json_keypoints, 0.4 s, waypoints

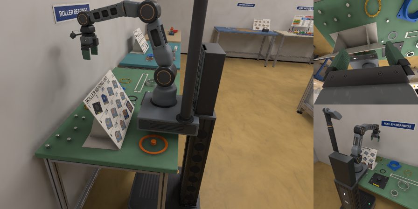R 491 -43 369, 0 0 -100, 0 -100 0, 94. Base. Camera 6 1005 677, 8 -87 -49, -99 -12 5
{"arm": {"points": [491.1, -43.2, 489.0, 491.1, 13.8, 368.9, 491.0, -100.2, 369.0]}, "base": [0.0, 0.0, 0.000]}

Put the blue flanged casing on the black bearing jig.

{"arm": {"points": [480.6, -93.4, 453.1, 484.4, -57.9, 333.1, 476.8, -128.9, 333.1]}, "base": [-0.1, 0.0, 0.001]}
